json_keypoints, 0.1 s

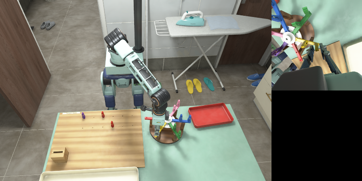R 583 204 160, -1 0 -100, 99 -15 -1, 26. Base. Camera 1163 82 1131, -67 1 -74, 4 100 -2
{"arm": {"points": [583.9, 203.8, 279.7, 560.1, 207.4, 159.9, 606.0, 200.6, 159.6]}, "base": [0.0, 0.0, 0.000]}

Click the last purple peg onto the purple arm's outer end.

{"arm": {"points": [582.5, 200.9, 308.7, 552.7, 205.4, 189.0, 610.5, 196.9, 188.5]}, "base": [0.0, 0.1, 0.000]}
